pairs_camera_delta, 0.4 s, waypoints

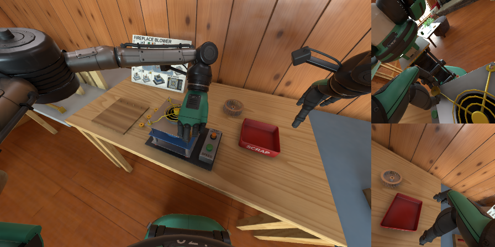R 351 -33 382, 1 66 75, 63 -59 51, 96, tips 15 -12 123, 21 106 124, 4 106 125, -13 107 122, -28 104 102. L 5 29 401, 1 65 76, 26 -73 63, 22, tips 15 -26 125, 24 -63 126, 7 -64 126, -10 -40 66, -21 -39 59. Base. Head 4 41. Camera 488, -1 -66 -75

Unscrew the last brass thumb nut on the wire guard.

R: position x=+0 y=+0 z=+0 | L: position x=+0 y=-1 z=+1 rotation rx=-0.2 ry=-25.6 rz=-30.1 grip=-18 thumb thumb_x=+2 thumb_y=-19 thumb_z=-6 index index_x=-1 index_y=+8 index_z=-3 middle middle_x=-1 middle_y=+8 middle_z=-4 ring ring_x=+0 ring_y=+0 ring_z=-4 little little_x=+1 little_y=+0 little_z=-3 | base forward=+0 left=+0 turn_left=+0.0
